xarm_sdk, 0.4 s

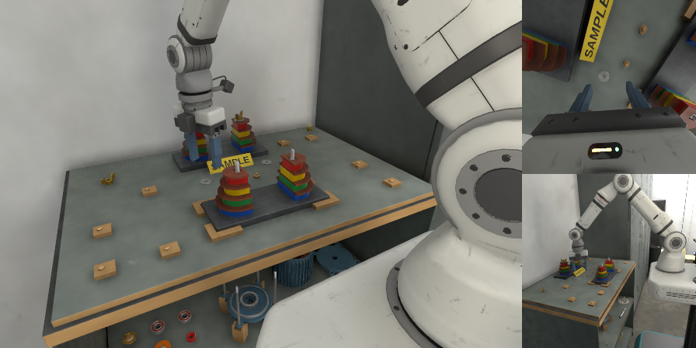R 594 100 79, 1 -4 -100, -91 -42 1, 62. Base. Camera -33 296 372, 78 -42 -46, -48 -88 -1
arm.set_servo_cartesian([593.7, 100.2, 79.5, 179.4, -2.4, -65.2])
arm.set_gripper_position(482)
base.move(0.0, 0.0, 0.0)

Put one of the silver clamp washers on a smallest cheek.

arm.set_servo_cartesian([606.0, 101.8, 46.3, 179.8, 0.2, -62.8])
base.move(0.1, 0.0, 0.0)
